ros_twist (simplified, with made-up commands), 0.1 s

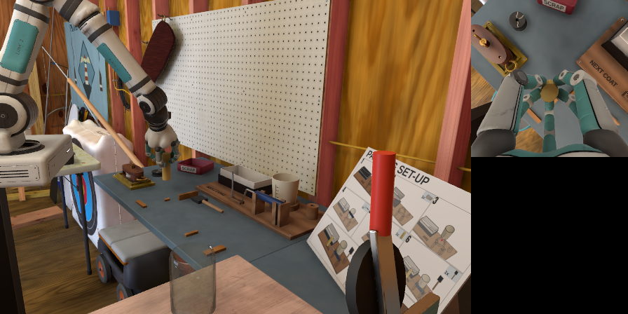R 482 139 137, 14 47 -87, 31 -85 -42, 28, tips 0 -22 145, 23 -7 145, 12 16 144, -14 20 146, -20 -7 144. Base. Camera 462 -1102 480, 20 94 -26, 98 -21 2

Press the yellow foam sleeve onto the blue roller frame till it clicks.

twist: {linear: {x: 0.180, y: -0.090, z: 0.073}, angular: {x: -0.07, y: 0.03, z: -0.67}}
gripper: {position: 0.014}
thumb: {thumb_x: 0.000, thumb_y: 0.000, thumb_z: 0.000}
index: {index_x: 0.000, index_y: 0.000, index_z: 0.000}
middle: {middle_x: 0.000, middle_y: 0.000, middle_z: 0.000}
ring: {ring_x: 0.000, ring_y: 0.000, ring_z: 0.000}
little: {little_x: 0.000, little_y: 0.000, little_z: 0.000}
cmd_vel: {linear: {x: 0.000, y: 0.000}, angular: {z: 0.00}}
